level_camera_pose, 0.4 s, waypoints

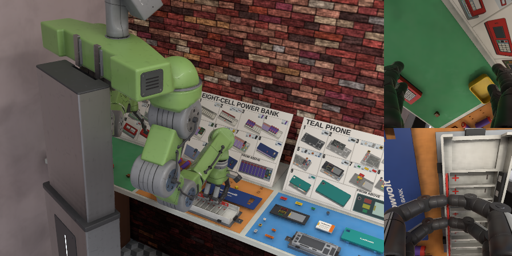R 124 1004 1430, -1 100 0, -51 -1 -86, 0, tips 18 -7 130, 18 7 131, -18 7 131, -18 -7 131. L -244 919 1811, 0 100 -1, 96 0 29, 126, tips 18 74 147, 18 -74 147, -18 -74 147, -18 74 147. Base. Camera 1029, 2 45 90, 100 -4 0
R531751608499600500449499414000t500500500i500500500m500500500r500500500 L439730703500600499596500529126t500500500i500500500m500500500r500500500 B500500500

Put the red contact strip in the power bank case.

R531751608499600500449499414003t500497500i500503500m500502500r500497500
